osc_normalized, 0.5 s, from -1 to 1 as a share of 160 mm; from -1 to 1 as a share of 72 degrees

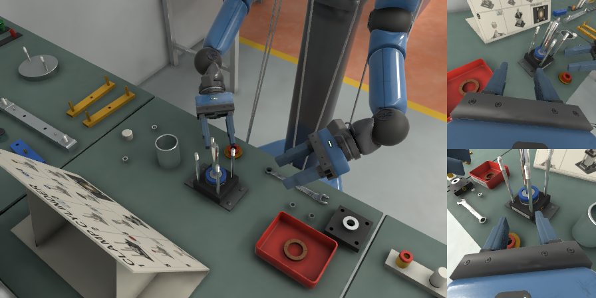R 466 -9 912, 63 63 -45, 71 -70 0, 52. L 494 190 969, 63 -63 -45, -71 -71 0, 52. Base. Camera 977 389 1599, -54 -41 -74, -59 80 -1

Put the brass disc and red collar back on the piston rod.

[-0.267, 0.032, -0.113, 0.000, 0.000, 0.000, -0.46, 0.000, 0.000, 0.000, 0.000, 0.000, 0.000, -0.11, 0.000, 0.000, 0.000]
